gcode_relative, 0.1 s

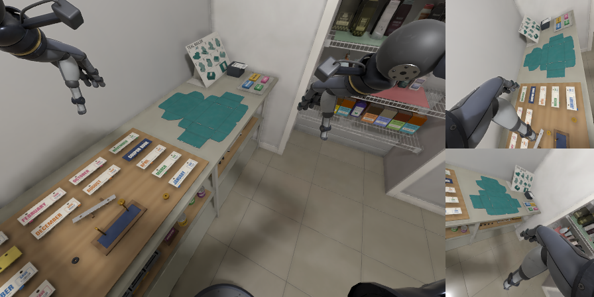R 459 -285 1264, 0 0 -100, 100 0 0, 96, tips 15 -12 123, 21 106 124, 4 106 125, -13 107 122, -28 104 102. L 549 247 1324, 0 0 -100, -100 0 0, 96, tips 15 12 123, 21 -106 124, 4 -106 125, -13 -107 122, -28 -104 102. Base. Camera 128 -11 1550, 67 -9 -73, -13 -99 0

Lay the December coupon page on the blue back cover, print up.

T2 G91 G1 X0.1 Y-0.3 Z0.2
M100 (base) 29.0 0.0 0.0
